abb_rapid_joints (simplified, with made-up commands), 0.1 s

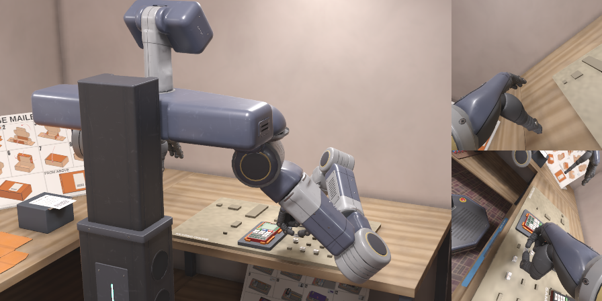R joints 73 49 -80 111 80 -90 -55, 368 -189 47, 5 -5 -100, 7 100 -5, 2, tips 17 34 106, 19 57 108, 6 43 70, -10 41 62, -22 40 56. L joints 7 24 8 128 9 -101 -9, 467 250 162, 26 0 -97, -97 0 -26, 96, tips 15 12 123, 21 -106 124, 4 -106 125, -13 -107 122, -28 -104 102. Torso joints 521. Base. Camera -1192 -782 760, 86 44 -28, 45 -89 -2
T_ROB_R: MoveAbsJ [73.3,48.8,-79.7,111.1,80.3,-90.1,-55.3], v10, fine, tool0;
T_ROB_R: g_MoveTo 1.6;
T_ROB_R: Set_thumb [17.3,33.7,106.4];
T_ROB_R: Set_index [18.9,57.5,107.8];
T_ROB_R: Set_middle [6.4,43.2,70.0];
T_ROB_R: Set_ring [-9.9,41.1,61.6];
T_ROB_R: Set_little [-21.7,40.2,55.6];
T_ROB_L: MoveAbsJ [7.2,24.5,7.5,127.6,9.1,-101.1,-9.4], v10, fine, tool0;
T_ROB_L: g_MoveTo 96.0;
T_ROB_L: Set_thumb [15.0,12.0,123.1];
T_ROB_L: Set_index [21.1,-105.7,124.2];
T_ROB_L: Set_middle [4.0,-106.2,125.3];
T_ROB_L: Set_ring [-12.6,-106.9,121.5];
T_ROB_L: Set_little [-28.2,-104.4,102.2];
Set_torso [520.6];
Set_base [0.0,0.0,0.0];

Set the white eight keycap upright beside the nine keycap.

T_ROB_R: MoveAbsJ [63.0,48.6,-81.0,114.4,72.8,-86.2,-44.0], v500, fine, tool0;
T_ROB_R: g_MoveTo 0.0;
T_ROB_R: Set_thumb [17.4,35.9,105.5];
T_ROB_R: Set_index [19.2,55.5,106.9];
T_ROB_R: Set_middle [6.3,43.1,70.6];
T_ROB_R: Set_ring [-9.9,41.1,61.5];
T_ROB_R: Set_little [-21.4,40.3,55.5];
T_ROB_L: MoveAbsJ [7.2,24.7,7.6,127.6,9.1,-101.3,-9.4], v10, fine, tool0;
Set_torso [519.6];
Set_base [-0.1,0.2,0.0];
